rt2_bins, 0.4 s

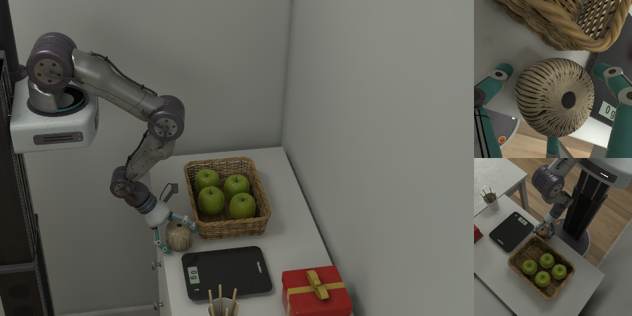R 334 -42 40, 61 -10 -79, 5 -99 16, 94, tips 0 -54 123, 47 27 123, -46 27 123. Camera 183 -1458 1332, 17 79 -59, 98 -19 3

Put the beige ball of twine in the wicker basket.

0 128 128 128 128 128 128 82 128 133 128 123 125 128 133 125 128
